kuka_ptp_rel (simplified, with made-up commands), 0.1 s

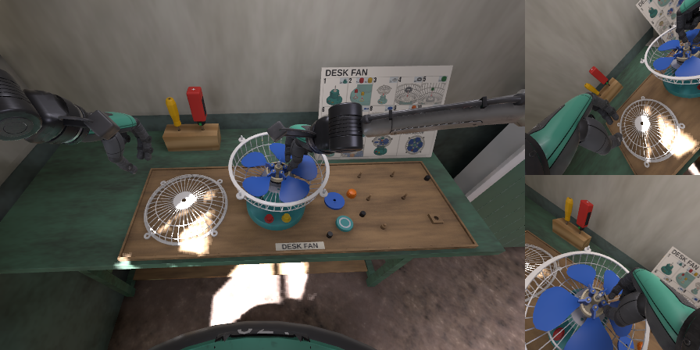R joints 104 43 -120 117 46 -48 90, 475 -66 1018, 2 16 -99, 99 14 4, 4, tips 15 33 124, 15 61 125, 7 44 74, -10 42 65, -22 41 58. L joints 63 86 -64 133 64 -60 40, 410 254 1090, 0 0 -100, -98 22 0, 23, tips 15 -28 124, 24 -66 125, 7 -65 126, -10 -40 66, -21 -39 60. Torso joints 374. Base. Head 0 49. Camera 88 0 1428, 64 0 -77, 0 -100 0

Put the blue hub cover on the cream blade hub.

R: PTP_REL {A1 0.58, A2 0.15, A3 0.08, A4 0.32, A5 0.75, A6 -0.20, A7 -0.32}
R: GRIP(4.4)
R: SET_little({little_x 0.7, little_y -1.1, little_z 1.4})
L: PTP_REL {A1 -0.22, A2 -0.11, A3 -0.19, A4 -0.09, A5 -0.34, A6 0.19, A7 0.10}
L: GRIP(22.4)
SET_torso({t1 1.9})
